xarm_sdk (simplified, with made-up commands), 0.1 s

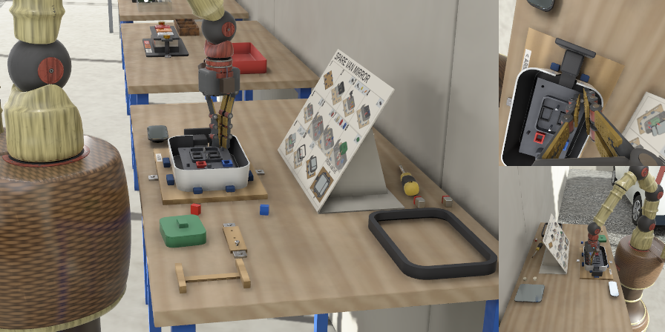R 475 27 59, 0 0 -100, 100 1 0, 7. Base. Camera -467 -1617 658, 50 80 -33, 85 -53 1
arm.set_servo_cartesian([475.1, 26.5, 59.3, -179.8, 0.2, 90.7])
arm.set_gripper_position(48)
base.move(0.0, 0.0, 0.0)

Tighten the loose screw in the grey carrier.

arm.set_servo_cartesian([477.9, 25.7, 58.8, -180.3, 0.1, 59.4])
arm.set_gripper_position(34)
base.move(0.2, 0.1, 0.0)
